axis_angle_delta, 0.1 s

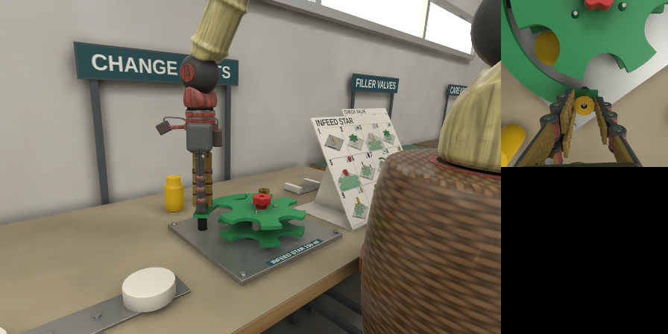R 556 -19 902, 0 0 -100, -49 87 0, 28. Base. Camera 182 525 1140, 41 -88 -23, -90 -43 2

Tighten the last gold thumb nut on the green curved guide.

position: 0.0 -0.1 0.0; rotation: 0.00 0.00 -1.00 17.5; gripper: 4.3
base: 0.0 0.0 0.0
